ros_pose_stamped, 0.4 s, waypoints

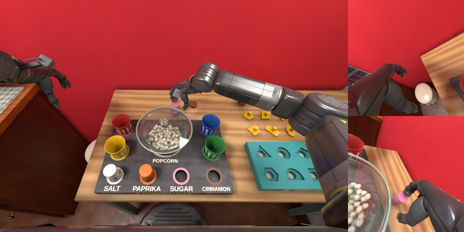R 523 -24 988, 0 0 -100, 80 60 0, 55, tips 15 13 124, 25 83 126, 6 83 126, -10 41 66, -21 39 59. L 452 400 1108, 0 0 -100, -99 -17 0, 86, tips 15 3 125, 24 -98 125, 6 -97 125, -10 -40 66, -21 -39 59. Base. Head 0 52. Camera 68 2 1472, 62 0 -79, 0 -100 0
right_pose: {position: {x: 0.5227, y: -0.0244, z: 0.9883}, orientation: {x: -0.448, y: -0.894, z: 0.001, w: 0.000}}
right_gripper: {position: 0.0554}
right_thumb: {thumb_x: 0.0147, thumb_y: 0.0127, thumb_z: 0.1243}
right_index: {index_x: 0.0246, index_y: 0.0831, index_z: 0.1259}
right_middle: {middle_x: 0.0062, middle_y: 0.0831, middle_z: 0.1263}
right_ring: {ring_x: -0.0103, ring_y: 0.0407, ring_z: 0.0658}
right_little: {little_x: -0.0211, little_y: 0.0385, little_z: 0.0595}
left_pose: {position: {x: 0.4522, y: 0.4005, z: 1.1081}, orientation: {x: 0.765, y: -0.644, z: 0.000, w: 0.003}}
left_gripper: {position: 0.0858}
left_thumb: {thumb_x: 0.0148, thumb_y: 0.0034, thumb_z: 0.1245}
left_index: {index_x: 0.0241, index_y: -0.0976, index_z: 0.1250}
left_middle: {middle_x: 0.0060, middle_y: -0.0972, middle_z: 0.1254}
left_ring: {ring_x: -0.0100, ring_y: -0.0403, ring_z: 0.0661}
left_little: {little_x: -0.0213, little_y: -0.0392, little_z: 0.0593}
base: {forward: 0.0000, left: 0.0000, turn_left: 0.000}
head: {pan: 0.000, tilt: 0.901}

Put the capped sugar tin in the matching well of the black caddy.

right_pose: {position: {x: 0.5432, y: -0.0080, z: 0.9809}, orientation: {x: -0.447, y: -0.895, z: 0.001, w: 0.001}}
right_gripper: {position: 0.0528}
right_thumb: {thumb_x: 0.0148, thumb_y: 0.0122, thumb_z: 0.1243}
right_index: {index_x: 0.0239, index_y: 0.0807, index_z: 0.1249}
right_middle: {middle_x: 0.0062, middle_y: 0.0801, middle_z: 0.1253}
right_ring: {ring_x: -0.0104, ring_y: 0.0406, ring_z: 0.0654}
right_little: {little_x: -0.0207, little_y: 0.0386, little_z: 0.0595}
left_pose: {position: {x: 0.4517, y: 0.4006, z: 1.1082}, orientation: {x: 0.765, y: -0.644, z: 0.000, w: 0.002}}
left_gripper: {position: 0.0854}
left_thumb: {thumb_x: 0.0144, thumb_y: 0.0035, thumb_z: 0.1245}
left_index: {index_x: 0.0237, index_y: -0.0972, index_z: 0.1253}
left_middle: {middle_x: 0.0060, middle_y: -0.0974, middle_z: 0.1254}
left_ring: {ring_x: -0.0100, ring_y: -0.0404, ring_z: 0.0660}
left_little: {little_x: -0.0210, little_y: -0.0392, little_z: 0.0592}
base: {forward: -0.0001, left: -0.0001, turn_left: 0.000}
head: {pan: 0.000, tilt: 0.900}
